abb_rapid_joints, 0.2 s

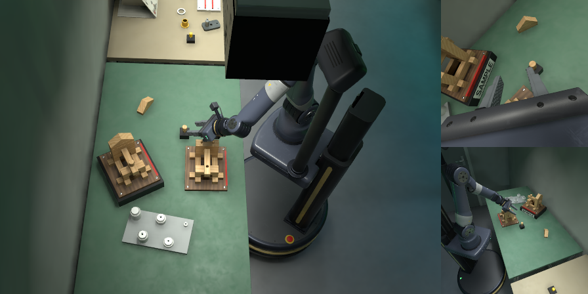R joints -70 20 114 -75 44 -55, 340 327 158, 77 13 -63, 8 -99 -11, 46. Torso joints 505. Base. Camera -203 1100 1620, 24 -45 -86, -81 -58 8
MoveAbsJ [-69.8,19.6,114.2,-74.8,44.3,-55.3], vmax, fine, tool0;
g_MoveTo 45.7;
Set_torso [505.0];
Set_base [0.0,0.0,0.0];

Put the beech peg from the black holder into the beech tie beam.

MoveAbsJ [-64.2,17.8,117.7,-82.7,34.8,-58.2], vmax, fine, tool0;
Set_base [0.0,-0.1,0.0];
